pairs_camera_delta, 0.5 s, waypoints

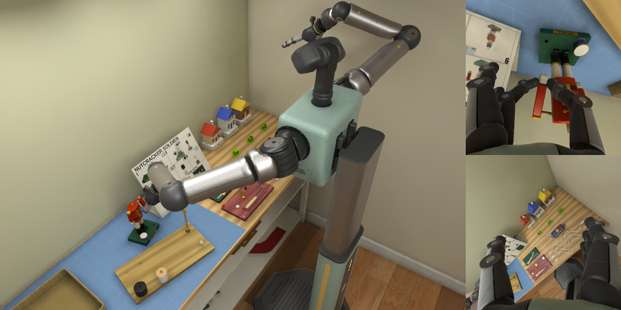R 312 -503 1744, -40 30 86, 91 10 39, 126, tips 0 -75 145, 23 74 147, 0 74 147, -23 74 147. L -377 235 1653, -39 59 71, -33 63 -71, 10, tips 0 14 145, 23 -78 145, 0 -14 146, -23 -77 145. Base. Camera 1366, -4 -77 -64

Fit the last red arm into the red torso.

R: position x=+0 y=+0 z=+1 | L: position x=+1 y=-1 z=+1 rotation rx=+0.0 ry=-0.1 rz=-0.1 grip=-10 thumb thumb_x=+0 thumb_y=+1 thumb_z=+0 index index_x=+0 index_y=-1 index_z=+0 middle middle_x=+0 middle_y=-1 middle_z=+0 ring ring_x=+0 ring_y=+0 ring_z=+0 | base forward=+0 left=+0 turn_left=+0.0
